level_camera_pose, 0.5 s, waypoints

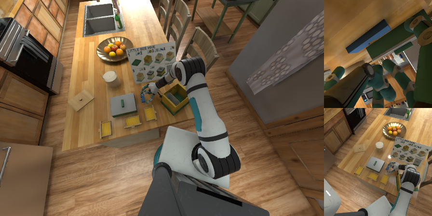R -157 802 501, -81 55 -21, -53 -84 -14, 24, tips 0 28 100, 71 -23 148, 9 13 147, -9 13 146, -72 -23 148. Base. Camera 858, 0 91 42, 100 0 0
R461700375419555479447416486024t500500500i500500500m500500500r500500500l500500500 B500500500

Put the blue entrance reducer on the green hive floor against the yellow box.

R458708374419555479447416486024i489503498l511503498
